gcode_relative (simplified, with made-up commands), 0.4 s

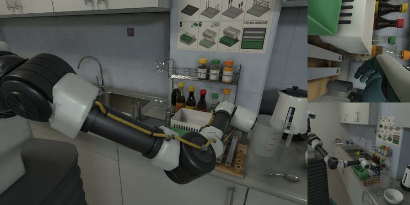R 541 -667 938, 47 -59 -66, 81 58 7, 29, tips 15 25 125, 21 69 125, 4 69 125, -12 69 121, -28 71 110. Base. Camera -266 -457 1376, 90 21 -38, 22 -98 -1

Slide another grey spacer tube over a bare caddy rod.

G91 G1 X4.1 Y-5.6 Z-13.3 A-0.2 B-0.1 C0.0 S29.6
